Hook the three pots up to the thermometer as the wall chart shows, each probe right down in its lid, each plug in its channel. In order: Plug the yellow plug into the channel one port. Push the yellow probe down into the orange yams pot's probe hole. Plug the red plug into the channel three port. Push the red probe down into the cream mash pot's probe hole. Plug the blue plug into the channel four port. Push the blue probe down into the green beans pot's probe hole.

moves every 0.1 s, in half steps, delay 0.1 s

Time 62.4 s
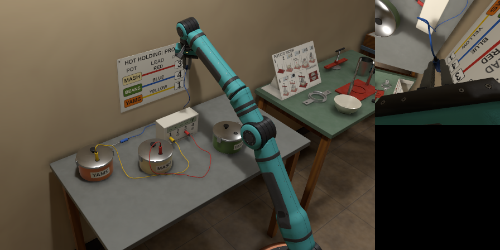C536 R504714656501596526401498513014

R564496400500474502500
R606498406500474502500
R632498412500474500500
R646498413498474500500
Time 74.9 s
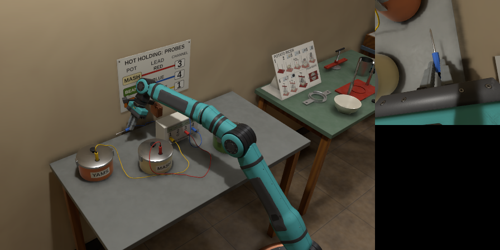C536 R435787626464588470435500576014

R537464498513494497500
R554448498520490494500
R575428497527486490500
R591414497534482487500
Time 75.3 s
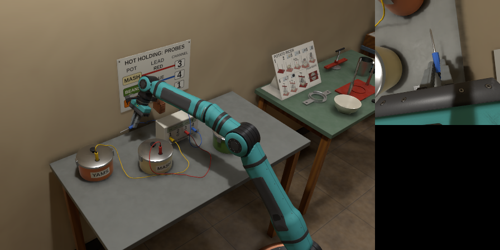C536 R441782626467591475433496574014

R604402495539480484500
R610396497541480485500
R612394497541480485500
R612392497541478485500
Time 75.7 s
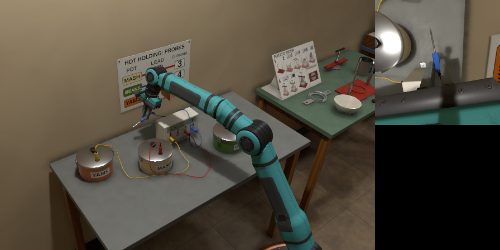C536 R457767626476597492424487564014

R614396496543478483500
R616402496543478483500
R620416495543478483500
R628432495542478485500
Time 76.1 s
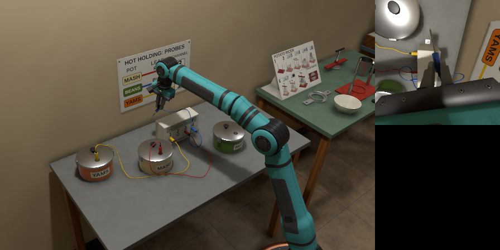C536 R475751625485598512416481550014

R637454493542480485500
R643470492542480485500
R648482491543480483500
R650488492543478483500
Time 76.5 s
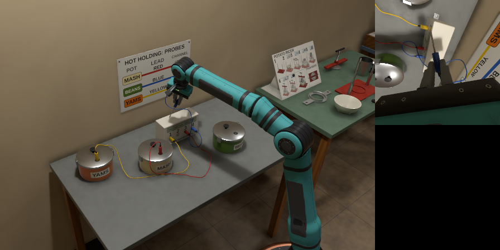C536 R500743624491593536408478533014

R652492492541478483500
R652492490541478485500
R652494490541478485500
R650494490542478485500
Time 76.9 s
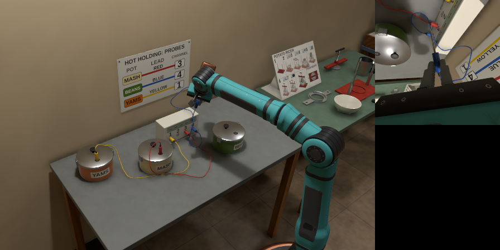C536 R524742623493583556403481516014

R648498489542478485500
R644504488542480485500
R636520489542480485500
R628536489541480485500
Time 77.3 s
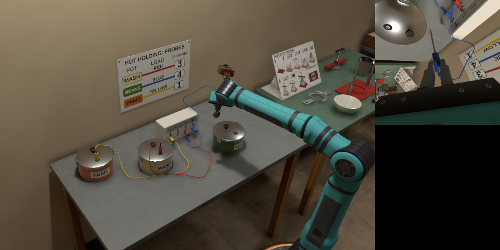C536 R545742622492570571401486502014

R613554489539480484500
R596566492534482485500
R574568493527486490500
R555562494520490492500
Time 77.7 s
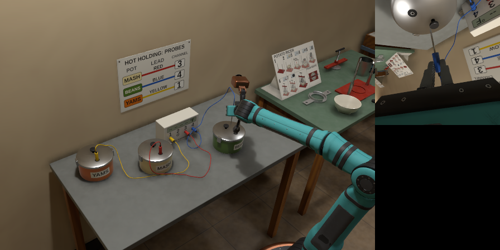C536 R563751620488554583401496489014

R534546494514494495500
R519530496
R509514496
hold
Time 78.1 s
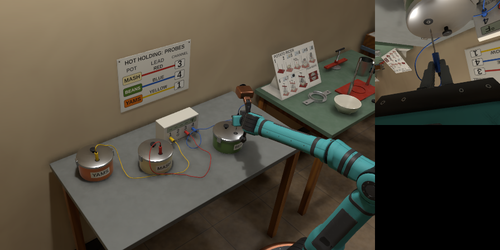C536 R569759620487548587401500485014

hold
hold
hold
hold
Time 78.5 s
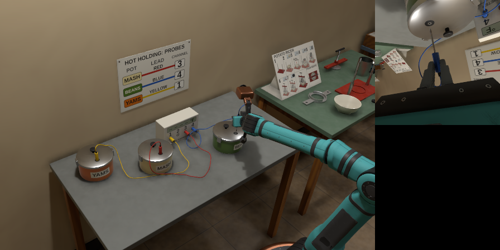C536 R569759620487548587401500485014

R500498498
hold
R499500498
hold
R500498498
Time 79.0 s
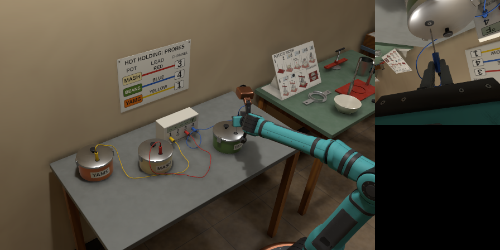C536 R569759620487548587401500485014

hold
hold
hold
hold
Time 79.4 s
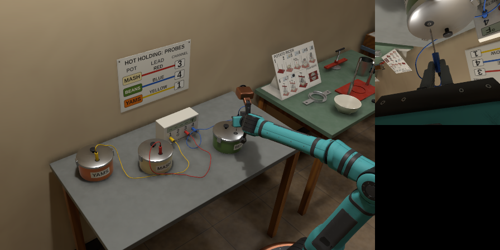C536 R569759620487548587401500485014

hold
R500504498502498500500
R500508498504498501500
R500514498
R500516498
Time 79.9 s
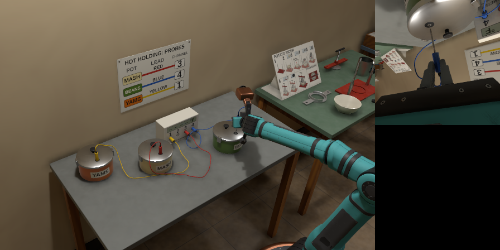C536 R569760620486547587401500484014

R500522498
R500526498
R500536498
R500544498
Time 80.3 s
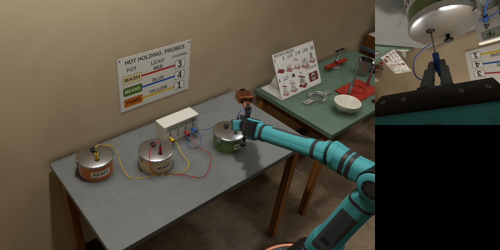C536 R569764620486546588401500484014

R500550498
R500552498
R500548498
R500546500
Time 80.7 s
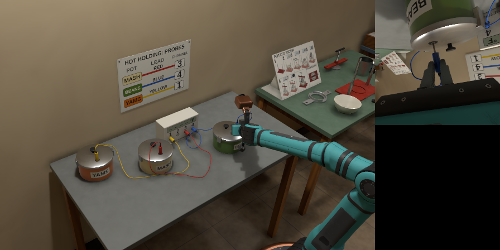C536 R569772619486545588401500484014

R500538500
R500528500
R500510498
R500498498
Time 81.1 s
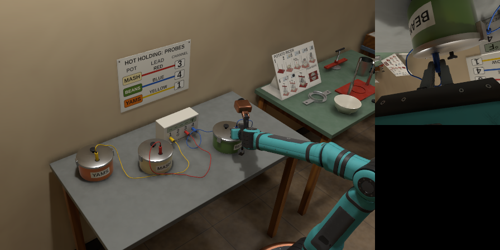C536 R569776620486545588401500484014

R500496498
hold
hold
hold
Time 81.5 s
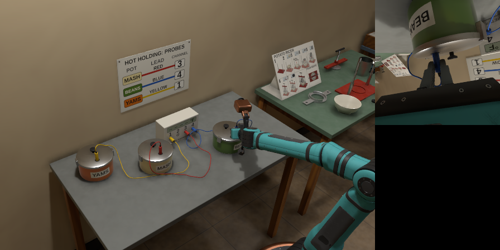C536 R569776620486546588401500484014

hold
hold
hold
R500496498502498500520
hold
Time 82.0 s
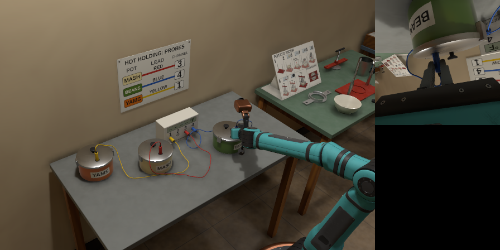C536 R569776620486546587401500484014

hold
R500498498500500500500
hold
R502494492
R504490484
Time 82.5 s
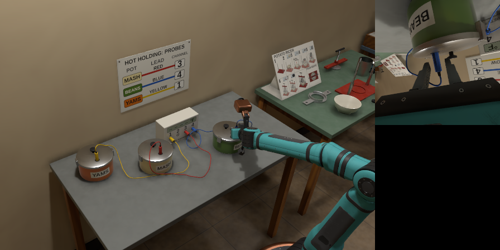C536 R569776619485546588401500484034

R507476469
R509462453
R511438443
R512418439
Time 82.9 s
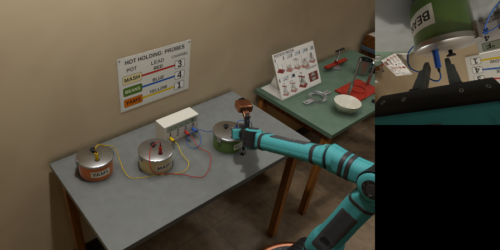C536 R569773616486546588401500484034

R511396443
R508384448
R508382457
R507390463
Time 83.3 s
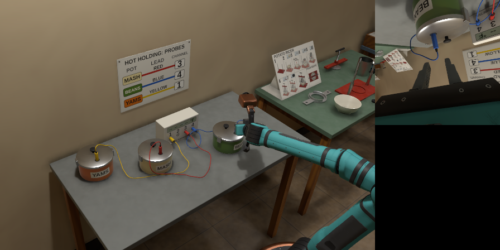C536 R571758606486546588401500484034

R505412470
R505438479
R503464486
hold
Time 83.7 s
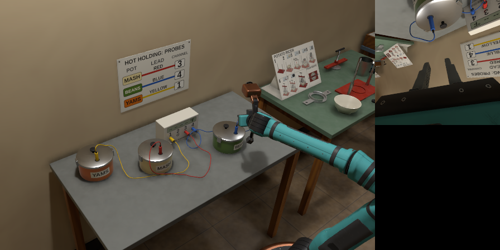C536 R572743601486546588401500484034

hold
hold
hold
hold
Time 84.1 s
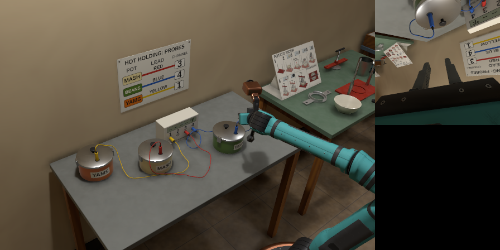C536 R572741600486546588401500484034

hold
hold
hold
hold
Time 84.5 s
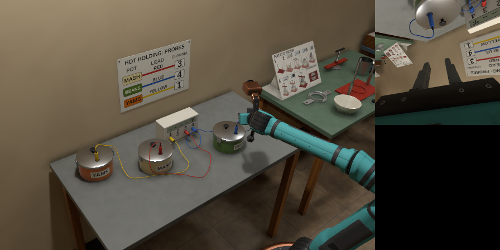C536 R572741601486546588401500484034

hold
hold
hold
hold
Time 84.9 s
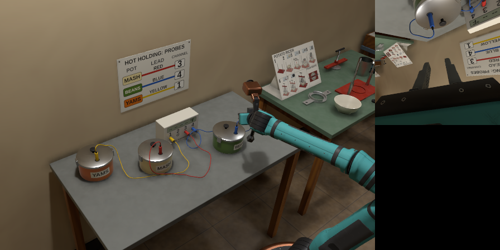C536 R572741601486546588401500484034

done
